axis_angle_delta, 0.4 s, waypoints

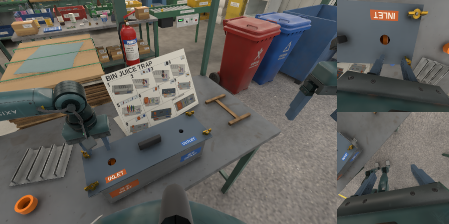R 380 -328 317, 0 -1 -100, 0 -100 1, 96. L 382 235 142, 0 0 -100, -34 94 0, 46. Base. Camera 112 3 572, 72 2 -69, 3 -100 0

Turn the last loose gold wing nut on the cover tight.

right position: -0.1 0.0 0.0
left position: -2.1 1.8 0.0; rotation: -0.01 0.03 1.00 6.8
base: 0.0 0.0 0.0
